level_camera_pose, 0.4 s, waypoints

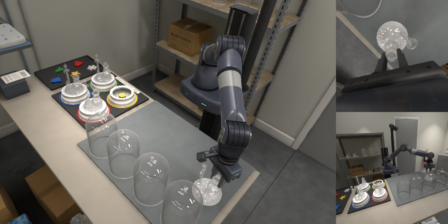R 226 682 453, 0 100 0, -46 0 89, 29. Base. Camera 763, 5 65 76, 100 -8 0
R556670363500600500454500589029 B500500500

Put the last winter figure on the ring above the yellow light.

R556668363500600500454500589000
